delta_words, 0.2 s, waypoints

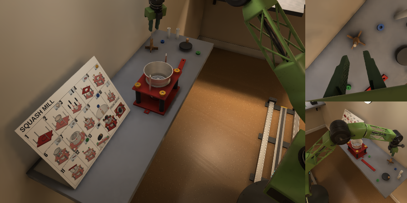R 13 714 1257, -8 99 12, 83 0 56, 32. Base. Camera 855, 1 72 70, 100 -1 0

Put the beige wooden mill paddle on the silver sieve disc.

R left 4 down 21 away 6
